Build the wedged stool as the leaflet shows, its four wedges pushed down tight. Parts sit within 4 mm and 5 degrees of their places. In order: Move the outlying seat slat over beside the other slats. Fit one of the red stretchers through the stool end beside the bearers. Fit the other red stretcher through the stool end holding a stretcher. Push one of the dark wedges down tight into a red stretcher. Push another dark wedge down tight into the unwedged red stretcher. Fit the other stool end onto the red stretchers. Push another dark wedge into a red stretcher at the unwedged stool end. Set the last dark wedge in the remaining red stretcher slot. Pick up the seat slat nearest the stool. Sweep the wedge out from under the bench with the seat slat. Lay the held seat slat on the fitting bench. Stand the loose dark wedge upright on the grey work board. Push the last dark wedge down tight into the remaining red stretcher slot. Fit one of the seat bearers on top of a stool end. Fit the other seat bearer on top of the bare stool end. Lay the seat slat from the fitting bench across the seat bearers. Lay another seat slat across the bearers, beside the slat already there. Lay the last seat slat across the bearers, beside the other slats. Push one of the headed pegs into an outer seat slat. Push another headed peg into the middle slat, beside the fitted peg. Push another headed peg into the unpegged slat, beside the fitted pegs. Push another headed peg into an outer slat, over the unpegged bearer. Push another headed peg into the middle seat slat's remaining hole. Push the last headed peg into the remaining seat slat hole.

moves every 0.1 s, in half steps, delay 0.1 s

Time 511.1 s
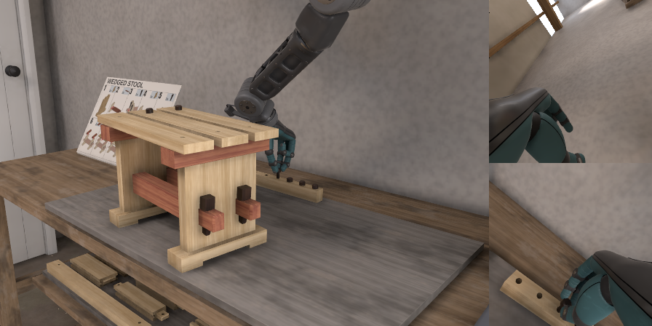C515 R523580546504600495569500572007t515536624i525559626m507557624r490542557e545475473 L522356569570500571437547562022t516479624i515428625m507457574r490460566e382357547

R500476500
R500470502
R500468502
R500478498
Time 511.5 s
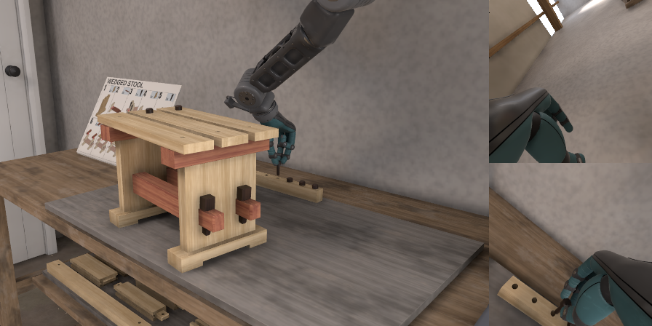C515 R523575546504600495569500572007t515536624i525558626m507557624r490542556e548473470 L522356569570500571437547562022t516479624i515428625m507457574r490460566e382357547

hold
hold
hold
R486484492500496500500e510496496
R472466484502490500500
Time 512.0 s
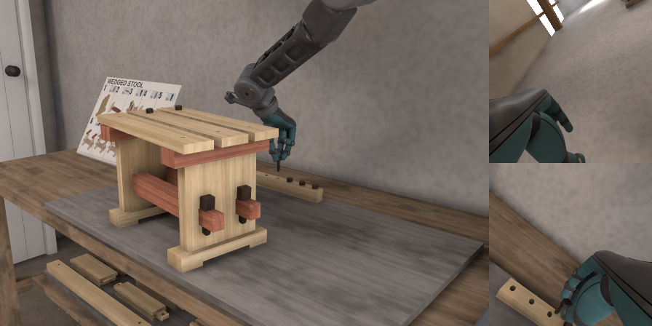C515 R523573546505600495569500572007t515536624i525558626m507557624r490542556e549473469 L522356569570500571437547562022t516479624i515428625m507457574r490460566e382357547

R458448472502484500500
R448436464500480500500t502512496i497491496m499497499r499501499
R440426462500478500500
R436422460500478500500e522484472
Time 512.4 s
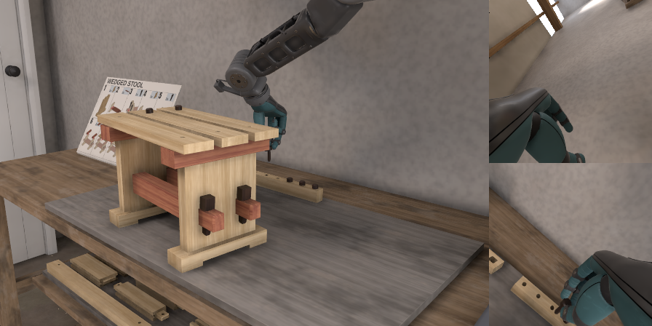C515 R512559539505600497558500581007t515536624i524559625m506557624r489543556e553470463 L522356569570500571437547562022t516479624i515428625m507457574r490460566e382358547

R436420458502478502500e520484476
R436422458502478502500e516486478
R436422458500476500500e510488480
R434422460500476500500e506492484
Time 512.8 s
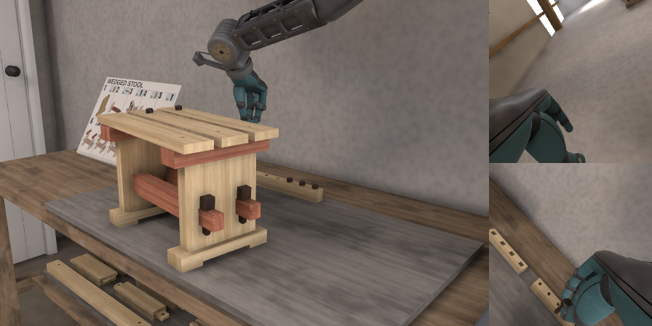C515 R500545531505600498546499589007t515536624i523559625m506557624r489543555e557467458 L522356569570500571437547562022t516479624i515428625m507457574r490460566e382358547

R436422458500476500500
R434426456500476502500
R426434454502476502500
R422442450502476502500
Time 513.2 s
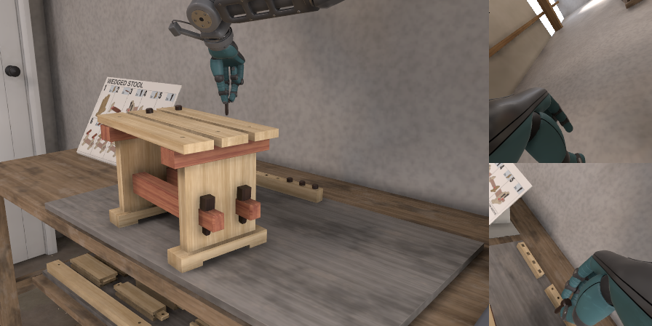C515 R486529523504600500530499595007t515536624i523559625m506557624r489543555e556466454 L522356569570500571437547562022t516479624i515428625m507457574r490460566e382358547

R416454447500472500500e476508492
R414466445500466500500
R410478445502464502500
R410488439502466502500
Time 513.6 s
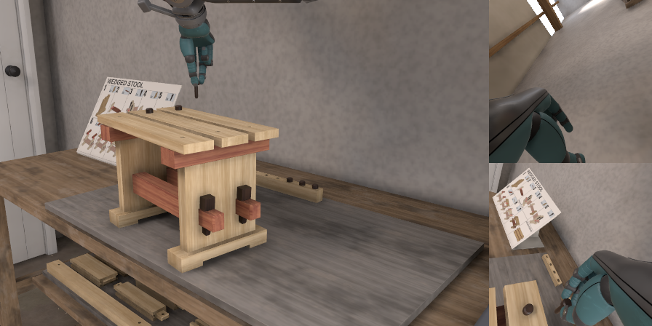C515 R469519512504600502509498600007t515536624i523559625m506557624r489543555e550468453 L522356569570500571437547562022t516479624i515428625m507457574r490460566e382357547

R408496439500466502500
R408500441500466502500e460516500
R410502443500466502500e460516504
R416502447502468502500e460512504
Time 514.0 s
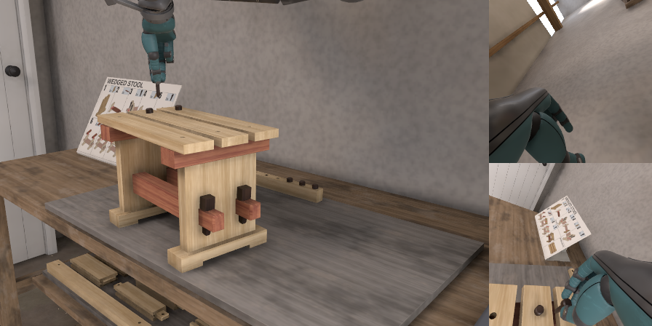C515 R447519498502600504481497598007t515536624i523559625m506557624r489543555e541471452 L522356569570500571437547562022t516479624i515428625m507457574r490460566e382358547

R432504454500474502500e466508502
R452512468500482502500
R474524482500490502500t501512496
R488530492
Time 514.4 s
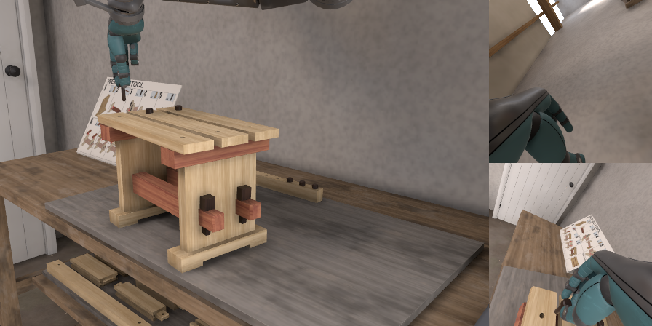C515 R436520491501600505468496595007t515536624i523559625m506557624r489543555e535472452 L522356569570500571437547562022t516479624i515428625m507457574r490460566e382357547

R498522498
hold
hold
hold
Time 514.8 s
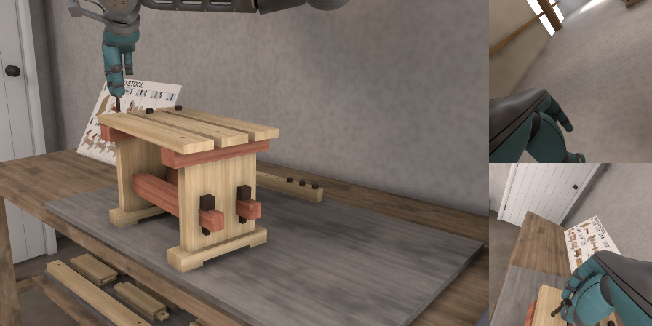C515 R435524490500600505467496594007t514536624i523559625m506557624r489543555e535472453 L522356569570500571437547562022t516479624i515428625m507457574r490460566e382357547

R502504502498500500500
R502508502
R502512502498500502500
R502510500
R502506502498500502500
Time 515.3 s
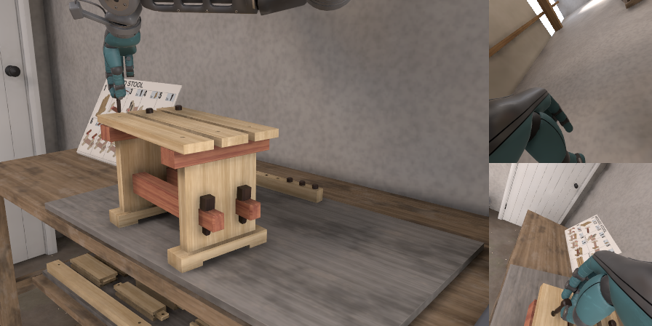C515 R436526490500600504467497594007t514536624i523559625m506557624r489543555e536472453 L522356569570500571437547562022t516479624i515428625m507457574r490460566e382357547

hold
R500502500
R500504500
R500506500
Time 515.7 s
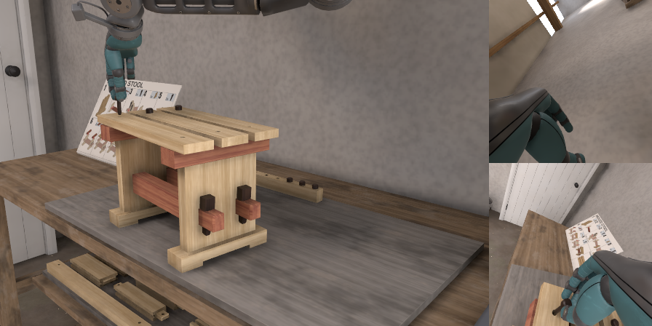C515 R436526490499600503467497594007t514536624i523559625m506557624r489543555e536472453 L522356569570500571437547562022t516479624i515428625m507457574r490460566e382357547

R500506500
R500506500
R500506500
R500506500
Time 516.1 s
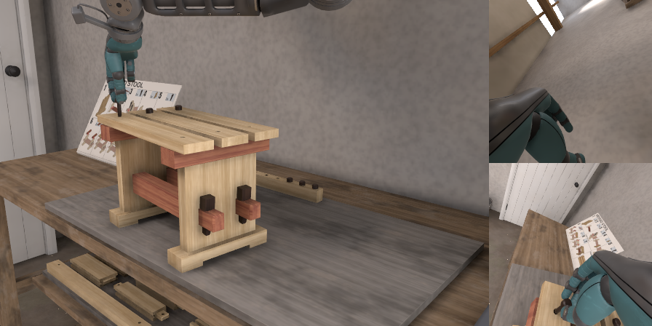C515 R436527490499600503467497594007t514536624i523559625m506557624r489543555e536473454 L522356569570500571437547562022t516479624i515428625m507457574r490460566e382357547

R500508500
hold
hold
hold
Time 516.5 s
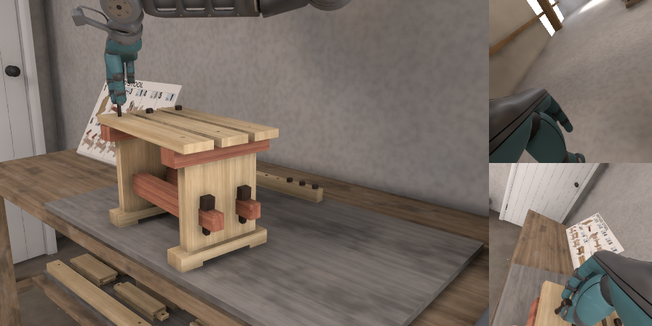C515 R436528490499600503467497594006t514536624i523559625m506557624r489543555e536473454 L522356569570500571437547562022t516479624i515428625m507457574r490460566e382357547

hold
R500502500
hold
hold
R500502502
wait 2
R500500500
